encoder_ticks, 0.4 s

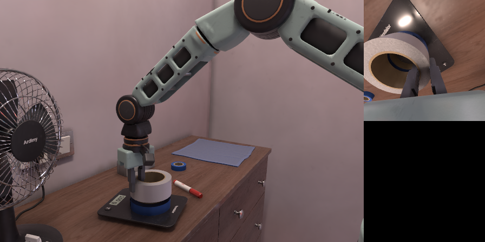R joints -1 51 3 80 -3 48 20, 676 39 71, 0 1 -100, 26 96 1, 17. Torso joints 152. Camera 226 562 406, 50 -84 -20, -86 -52 2
2033,2631,2084,2963,2016,2599,2281,17,152

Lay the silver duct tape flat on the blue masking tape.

2030,2645,2082,2962,2014,2587,2282,0,152
